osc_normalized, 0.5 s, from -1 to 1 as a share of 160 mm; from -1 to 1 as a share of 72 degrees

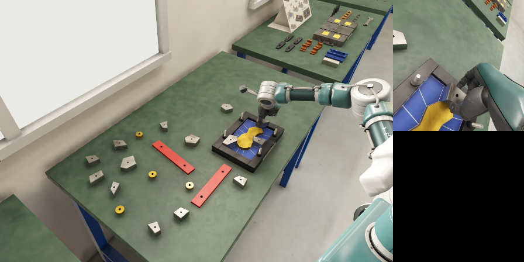R 629 -419 906, -3 8 -100, 39 -92 -9, 17, tips 15 25 124, 14 69 125, 7 45 63, -10 42 56, -22 41 51. Base. Camera 99 374 1696, 56 -45 -69, -61 -79 2

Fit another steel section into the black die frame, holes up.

[0.004, -0.021, -0.032, 0.000, 0.000, 0.000, 0.96, 0.000, 0.000, 0.000, 0.000, 0.000, 0.000, 0.000, 0.000, 0.000, 0.000, 0.000, 0.000, 0.000, 0.000, 0.000, 0.000, 0.000, 0.000]
